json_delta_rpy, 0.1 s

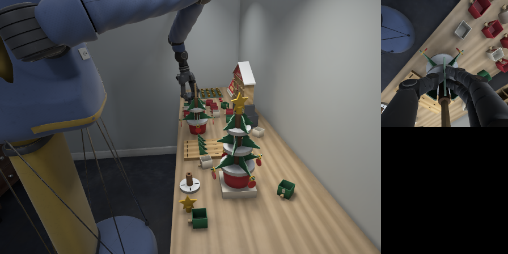R 627 244 199, 13 -10 -99, 87 49 7, 0, tips 0 -11 175, 15 9 178, -15 11 177. Base. Camera 356 -969 611, 18 88 -43, 97 -23 -6

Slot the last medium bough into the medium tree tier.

{"arm": {"position": {"x": -0.9, "y": -0.1, "z": -0.5}}}
